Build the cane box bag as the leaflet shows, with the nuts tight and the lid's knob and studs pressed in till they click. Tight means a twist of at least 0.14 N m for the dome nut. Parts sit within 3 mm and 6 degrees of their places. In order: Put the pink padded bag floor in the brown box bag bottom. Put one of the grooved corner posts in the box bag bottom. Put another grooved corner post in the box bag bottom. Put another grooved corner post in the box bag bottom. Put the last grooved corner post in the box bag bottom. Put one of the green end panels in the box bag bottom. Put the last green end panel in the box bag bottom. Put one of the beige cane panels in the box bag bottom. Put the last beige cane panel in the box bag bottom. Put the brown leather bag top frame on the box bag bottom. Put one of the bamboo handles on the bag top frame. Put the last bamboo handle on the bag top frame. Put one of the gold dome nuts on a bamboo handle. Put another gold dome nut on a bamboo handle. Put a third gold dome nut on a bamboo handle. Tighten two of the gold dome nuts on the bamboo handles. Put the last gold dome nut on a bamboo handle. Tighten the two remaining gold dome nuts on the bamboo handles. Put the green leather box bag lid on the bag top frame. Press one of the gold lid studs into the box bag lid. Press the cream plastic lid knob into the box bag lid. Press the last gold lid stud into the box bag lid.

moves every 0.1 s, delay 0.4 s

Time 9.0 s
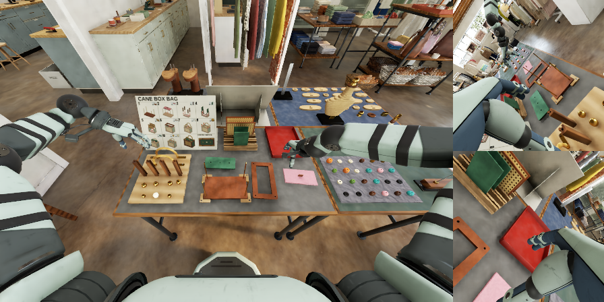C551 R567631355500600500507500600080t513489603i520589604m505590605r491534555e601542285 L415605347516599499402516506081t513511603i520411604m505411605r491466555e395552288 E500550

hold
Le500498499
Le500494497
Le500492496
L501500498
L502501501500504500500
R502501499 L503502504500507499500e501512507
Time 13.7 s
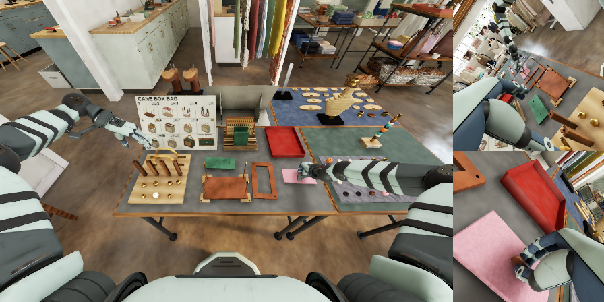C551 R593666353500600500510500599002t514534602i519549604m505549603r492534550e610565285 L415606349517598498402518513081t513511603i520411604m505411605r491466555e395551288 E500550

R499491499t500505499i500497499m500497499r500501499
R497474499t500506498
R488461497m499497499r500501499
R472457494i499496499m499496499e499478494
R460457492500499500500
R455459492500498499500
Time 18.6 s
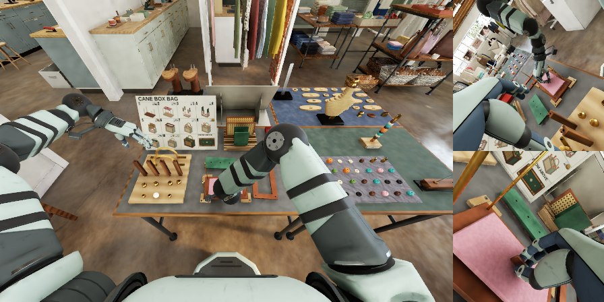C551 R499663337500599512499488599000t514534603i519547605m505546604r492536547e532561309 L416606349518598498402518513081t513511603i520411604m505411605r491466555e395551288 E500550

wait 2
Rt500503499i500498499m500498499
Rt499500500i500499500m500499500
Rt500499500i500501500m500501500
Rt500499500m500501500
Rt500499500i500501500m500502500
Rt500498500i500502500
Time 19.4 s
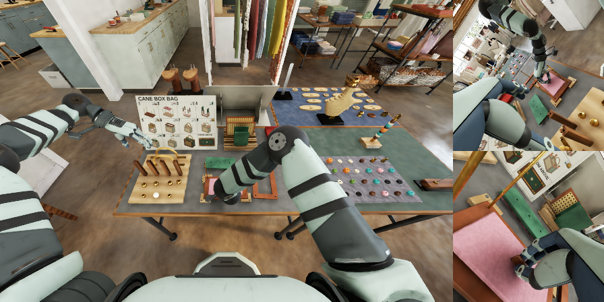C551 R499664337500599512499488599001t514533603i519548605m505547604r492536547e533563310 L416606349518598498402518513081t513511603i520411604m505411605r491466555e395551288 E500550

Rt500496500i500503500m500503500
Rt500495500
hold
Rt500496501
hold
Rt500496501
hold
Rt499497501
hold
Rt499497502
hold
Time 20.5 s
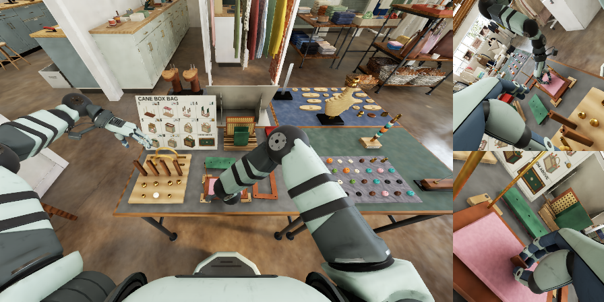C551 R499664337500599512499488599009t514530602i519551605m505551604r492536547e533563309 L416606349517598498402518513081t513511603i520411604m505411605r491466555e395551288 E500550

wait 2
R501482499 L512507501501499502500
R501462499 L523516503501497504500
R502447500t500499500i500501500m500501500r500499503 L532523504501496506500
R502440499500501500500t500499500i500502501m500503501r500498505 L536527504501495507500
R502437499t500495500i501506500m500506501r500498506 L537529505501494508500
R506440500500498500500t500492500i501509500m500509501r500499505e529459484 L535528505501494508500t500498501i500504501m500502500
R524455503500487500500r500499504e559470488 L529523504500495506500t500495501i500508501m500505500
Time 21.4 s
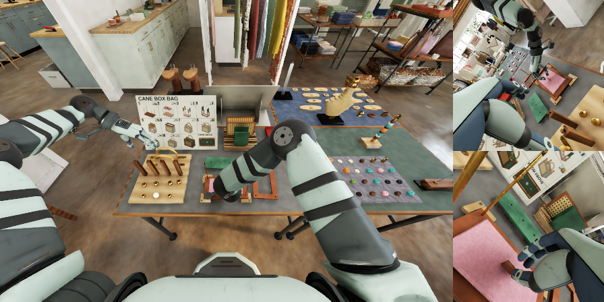C551 R499655337500599512499488599011t513527604i519551605m505551604r492536547e535556308 L420609350515599499402515511081t513511603i520411604m505411605r491466555e399548290 E500550

R542473506500475500500t500495500e585478484 L522516503500497504500t500492501i500511501m500508500
R550484507500470500500e591487474 L514508502501498502500t500490501i500511500m500510500
R551487506500470501500e584495466 L506502500t500489500i500510500m500511500
R551488506500469502500e574503462 L500499498t500489500i500511500m500512500
R552487507501467502500 L498499498500500500500t500489500i500511500m500512500
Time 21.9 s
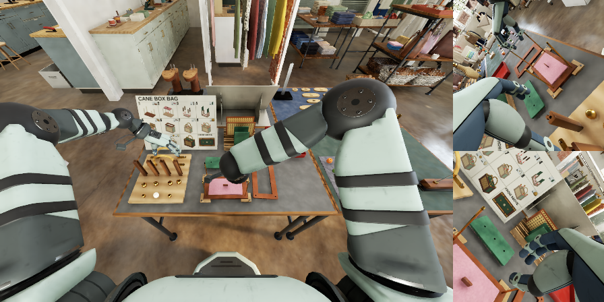C551 R504625338499599512491488599026t513521604i520559605m505559605r492534554e552532301 L438624353502600500400502501081t513509604i520415605m505412605r491466555e417541299 E500550

R555486509502466501500 Lt500489500i500504500m500512500
R557488509501466501500 Lt500496500i500504500m500505500
R558488509500466501500 Lt500497500i500503500m500505500
R556488508500466501500 Lt500497500
R555487508500466501500
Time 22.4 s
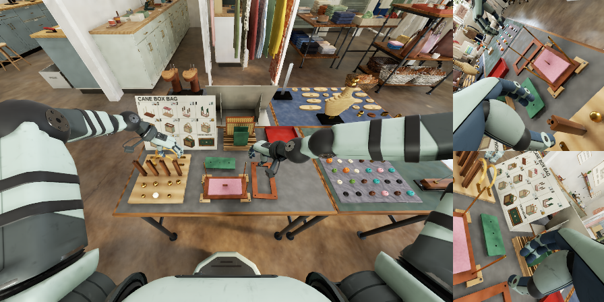C551 R530617342491599510438487577030t513518604i520561605m505561606r492533555e595531282 L440627354500600500400500499050t513493605i520432606m505429605r491466555e418541300 E500550

R555487508500466501500 Lt500496500i500503500m500502500
R549488508500469501500 Lt501489498i500506499m500506499r500500498
R540491507499474500500 Lt500498500i500501500m500501500r501500500
R525494503499483499500 Lt500501500i500498500m500499500r500500501
R508497500499493499500 Lr500500501
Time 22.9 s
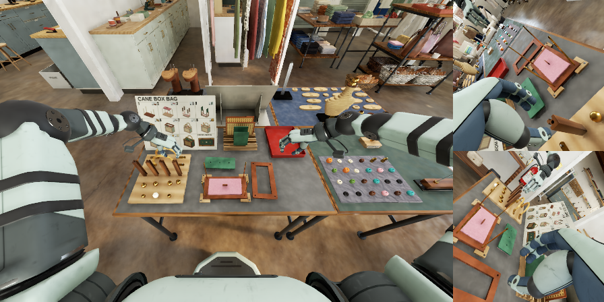C551 R561610347484599504405483525030t513518604i520561605m505561606r492533555e605539276 L440627354500600500400500499036t513486605i520437606m505437605r491466555e418541300 E500550

Lm500498500
R498499498
hold
hold
hold
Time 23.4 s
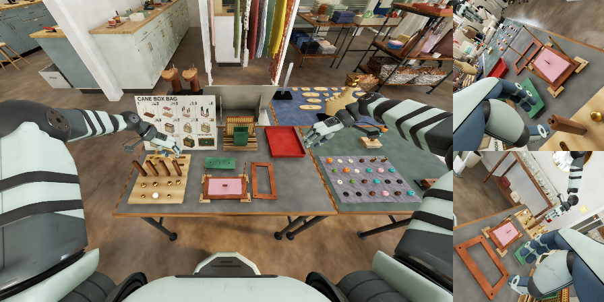C551 R580606350483598498403483486030t513518604i520561605m505561606r492533555e601545286 L440627354500600500400500499032t513483604i520438605m505438605r492466556e418541299 E500550

R497500498
hold
hold
hold
L500512500t500498500i500502500m500502500
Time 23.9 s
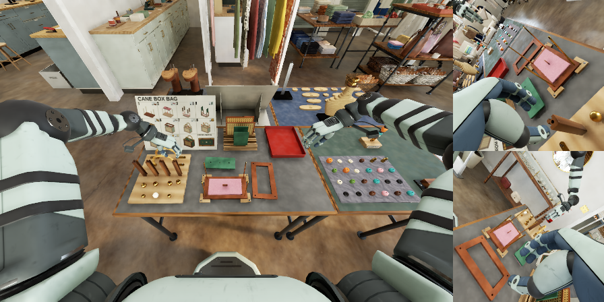C551 R580606350483599497402483486030t513518604i520561605m505561606r492533555e601546287 L440627354500600500400500499034t513484604i520437605m505438605r492466556e418541300 E500550

L499524501t500496500
L499528500t500499500i500501500m500501500
L499524499i500501500
L500519498
L500513498
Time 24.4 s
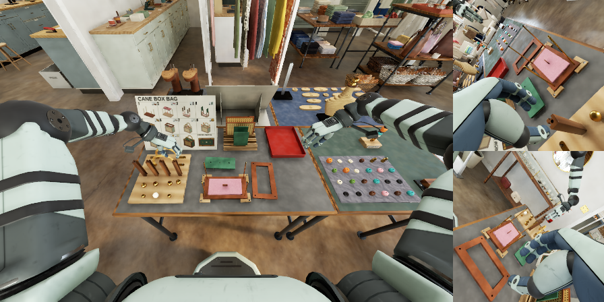C551 R579606350483599497402483486030t513518604i520561605m505561606r492533555e601545287 L440629354500600500400500499033t513483604i520438605m505438605r492466556e418543300 E500550

L500506499
hold
hold
Lt500498500i500502500m500501500
Lt500495500i500505500m500505500
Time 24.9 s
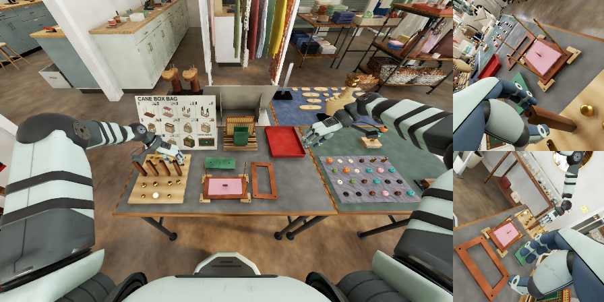C551 R579606350483599497402483486030t513518604i520561605m505561606r492533555e601545287 L440641354500600500400500499030t513482604i520440605m505439605r492466556e418551304 E500550

Lt500492500i500508500m500508500
Lt500490500i500505500m500510500
Lt500496500i500505500m500505500
Li500504500m500504500
Lt500497499i500503499m500501499
Lt501491497i500503498m500503498r500500498
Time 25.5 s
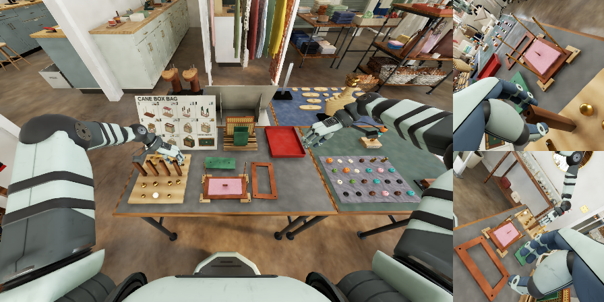C551 R579606350483599497402483486030t513518604i520561605m505561606r492533555e601545287 L440641354500600500400500499022t513478605i520444605m505443605r492466556e418551304 E500550

Lt501487496i499504498m500504498
Lr500500497
Li499506499m499505498
Lm499506498r500500498
Lr500500498
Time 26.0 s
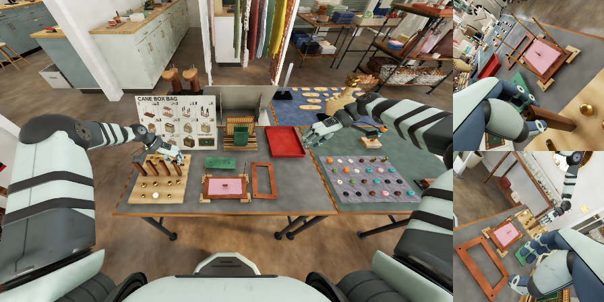C551 R579606350483599497402483486030t513518604i520561605m505561606r492533555e601545287 L440641354500600500400500499015t513475605i520448605m505447605r492466555e418551304 E500550

Lr500500498
hold
Lm500505498r500500498
L499499498
hold
Lr500499498
hold
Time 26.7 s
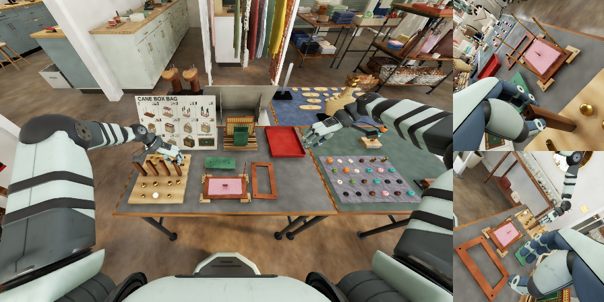C551 R579606350483599497402483486030t513518604i520561605m505561606r492533555e601545287 L440641354500600500400500499014t513474604i520448605m505448605r492466550e418551304 E500550

hold
Le495502499
Lt500490497r500499499e489501496
Le486501494
Le486502494
Le487503494
Le487505495
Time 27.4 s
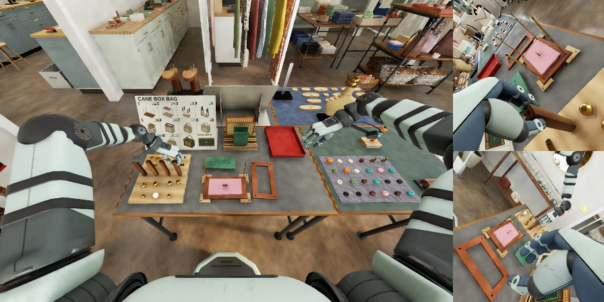C551 R579606350483599497402483486030t513518604i520561605m505561606r492533555e601545287 L440641354500600500400500499014t513474604i520448605m505448605r492465548e417551303 E500550

Le488507496
Le489508496
L499500498e490510497
L499499498e491509497
L500486498e494499496
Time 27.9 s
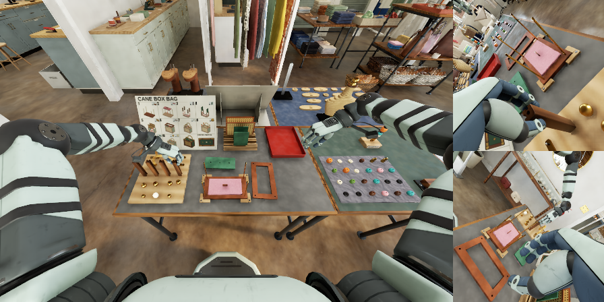C551 R579606350483599497402483486030t513518604i520561605m505561606r492533555e601545287 L440641354500600500400500499014t513474604i520448605m505448605r492464547e410551300 E500550

L501468499e498485493
L509456496500495500500e497476488
L520452491500489500500e494473482
L531454487500483500500e493474480
L539458484499478500500e495477481
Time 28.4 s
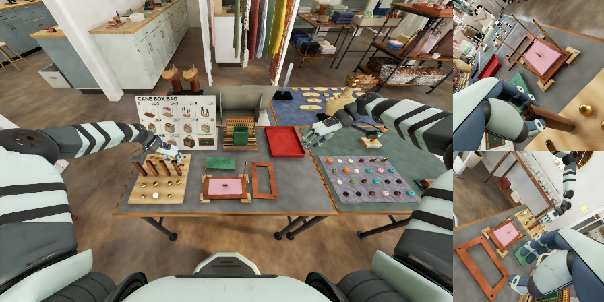C551 R579606350483599497402483486030t513518604i520561605m505561606r492533555e601545287 L440639354500600500400500499014t513474604i520448605m505448605r492464547e404553296 E500550

L542461484500476500500e499479484
L544462484500475500500
L546470482500473500500
L550479480500471500500
L554488479500470500500
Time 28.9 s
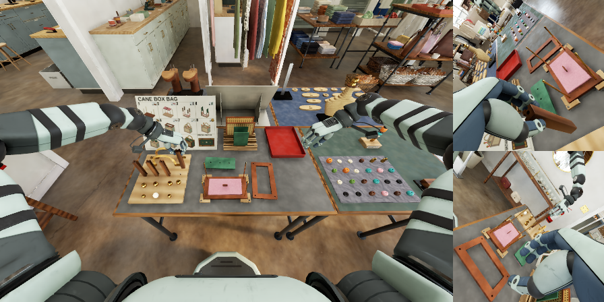C551 R579606350483599497402483486030t513518604i520561605m505561606r492533555e601546287 L453616350500600500403500475014t513474604i520448605m505448605r492464547e400539286 E500550

L555495479501469499500
L556498479501469499500
L556498479500468499500
L556499478500468499500e587485499
L555499478500468499500e588495493
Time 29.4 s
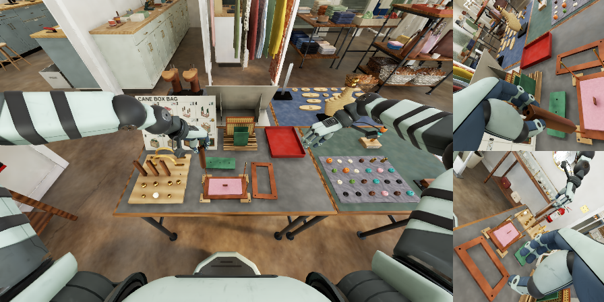C551 R579606350483599497402483486030t513518604i520561605m505561606r492533555e601546287 L480602340499600500429499430014t513474604i520448605m505448605r492464547e411525283 E500550

L545502481500473499500e574503490
L534506485501479499500e557508491
L519505491501488500500
L505502496500496500500
hold
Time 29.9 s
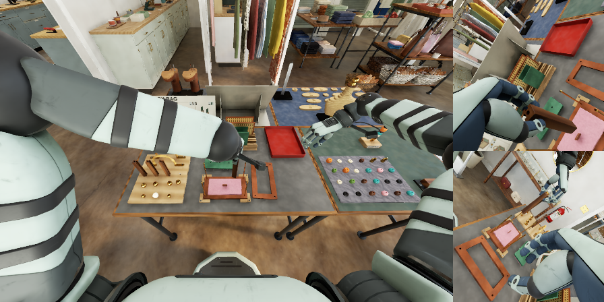C551 R579607350483598497402483486030t513518604i520561605m505561606r492533555e600546287 L510601328499600500481500402014t513474604i520448605m505448605r492464547e452514283 E500550

hold
hold
hold
L500501501
L500504504t502490497i499506498
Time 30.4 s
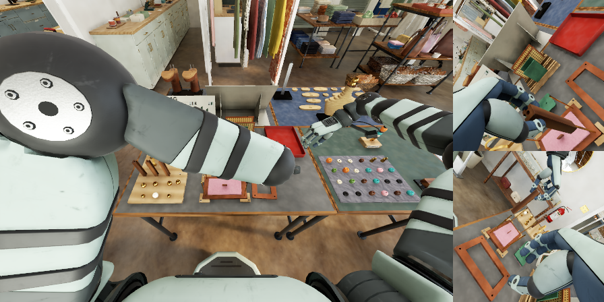C551 R579606350483599497402483486030t513518604i520561605m505561606r492533555e600545287 L519603325499600501501501400014t513474604i520448605m505448605r492464547e468517280 E500550

L500505503
L499504500
hold
L499500498
hold
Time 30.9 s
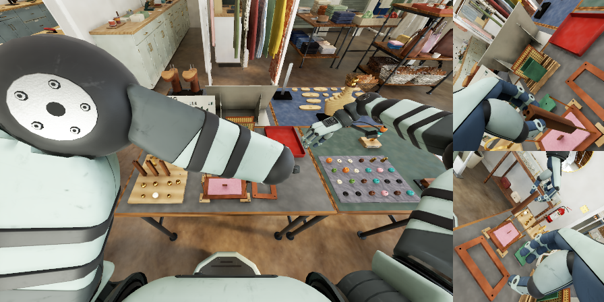C551 R579606350483599497402483486030t513518604i520561605m505561606r492533555e600545287 L520604326499600501501501400014t513474604i520448605m505448605r492464547e469517281 E500550

hold
R499499499
hold
hold
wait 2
L498499499
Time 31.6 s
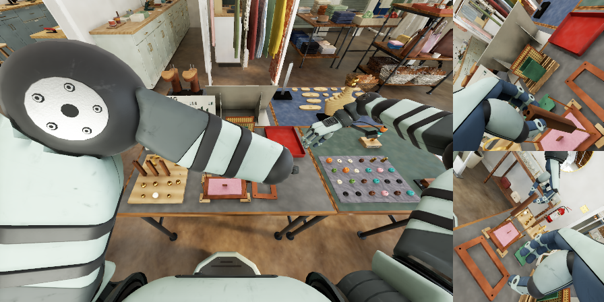C551 R579606350483599497402483486030t513518604i520561605m505561606r492533555e600545287 L520606326499600501501501400014t513474604i520448605m505448605r492464547e469518281 E500550

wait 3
L499500498
L498501498
L498502499
L498502499
L499503499t500490497
L499504499
L499504499500501500500
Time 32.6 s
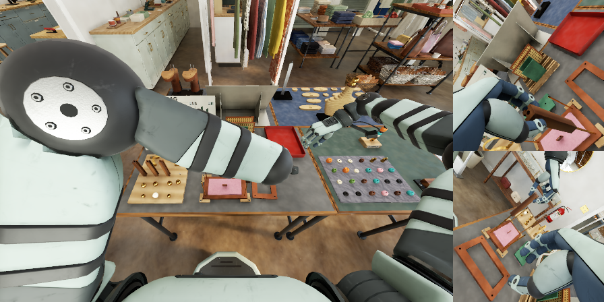C551 R579606350483599497402483486030t513518604i520561605m505561606r492533555e600546287 L520606326499600501501501400014t513474604i520448605m505448605r492464547e469518282 E500550

L498504498501503499500
L497503497501503498500
hold
L499500498500501500500
hold
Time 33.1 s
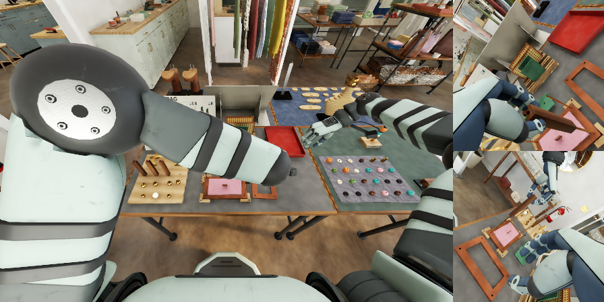C551 R579606350483599497402483486030t513518604i520561605m505561606r492533555e600546287 L520608326499600501500501400014t513474604i519448605m505448605r492464547e470519282 E500550

hold
hold
L498517499e506512511
L498535499e509527524
L499542499e508536530
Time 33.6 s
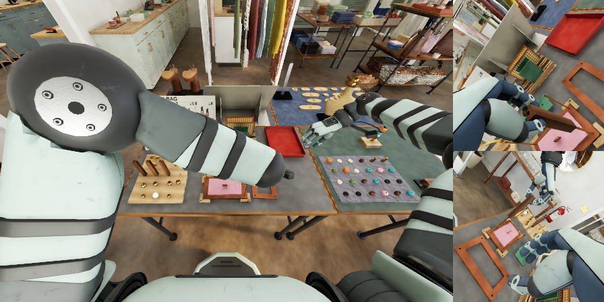C551 R579606350483599497402483486030t513518604i520561605m505561606r492533555e600546287 L519609325501600501497501400014t513474604i519448605m505448605r492464547e469519283 E500550

L499542499e509536526
L499541498e509537523
L499538498e506540523
L499532498e503536519
L499523498e504525510
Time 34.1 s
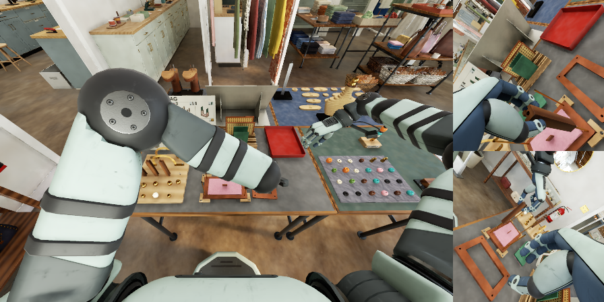C551 R579606350483599497402483486030t513518604i520561605m505561606r492533555e600546287 L519621326501600501497501400014t513474604i519448605m505448605r492464547e471528291 E500550

L499512498
hold
L499499499
hold
hold
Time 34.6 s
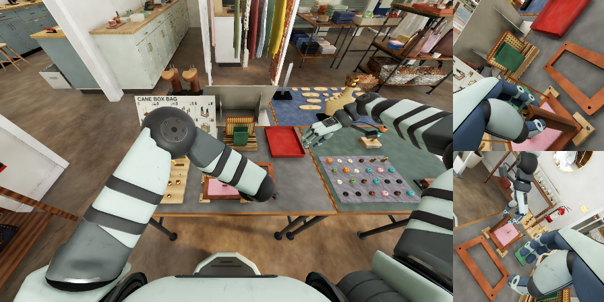C551 R579606350483599497402483486030t513518604i520561605m505561606r492533555e600545287 L519640325501600501497501400014t512474604i519448605m505448605r492464547e474546301 E500550

L499499499500499500500
L499500499500498500500t501493498i500504498m500504498
Lt500497500i500501500m500501500
Lt500501500i500499500m500499500
hold
Li500499500m500499500
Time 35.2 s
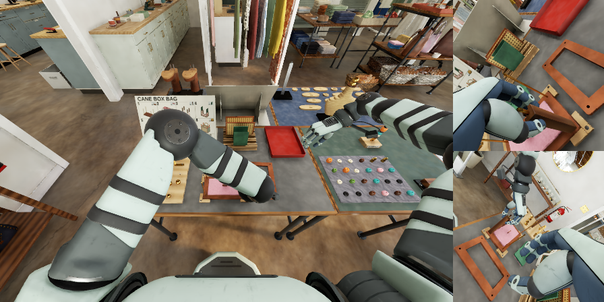C551 R579606350483599497402483486030t513518604i520561605m505561606r492533555e600545287 L519641325501600501498501400014t512474604i519448605m505448605r492464547e474546301 E500550

Lt500501500i500499500m500499500
Lt500503500i500497500m500497500
Lt500507500i500493500m500494500r500501502
Lt500505500i500494500m500494500r500502505
Lr500502507
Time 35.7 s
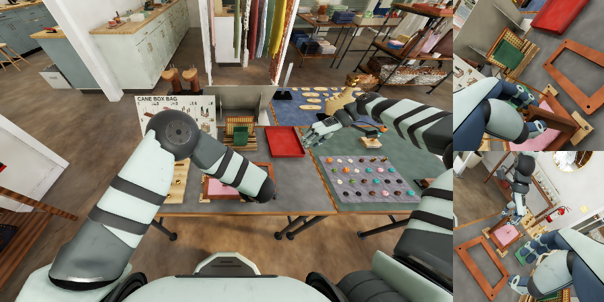C551 R579606350483599497402483486030t513518604i520561605m505561606r492533555e600545287 L519642325501600501499501400017t512476604i520446605m505446605r492464547e475547301 E500550

hold
Lr500500504
hold
hold
Lr500500501
